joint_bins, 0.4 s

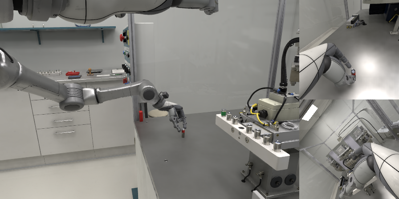R joints 57 80 -22 143 -140 56 -31, 523 -122 496, 46 88 -12, 89 -44 12, 104, tips 9 -10 133, 25 112 135, 7 113 135, -11 113 131. L joints 30 49 -12 72 -136 53 -130, 754 425 49, 27 -36 -89, -81 -59 0, 13, tips 15 -30 134, 16 -72 136, 7 -47 80, -11 -43 71. Torso joints 721. Camera 450 -417 439, 18 95 -27, 98 -19 -3

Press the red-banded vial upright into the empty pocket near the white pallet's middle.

128 128 128 128 128 128 128 255 128 128 128 128 128 128 128 128 128 128 128 128 129 126 126 125 126 126 129 31 128 126 128 128 130 128 128 128 128 128 128 128 128
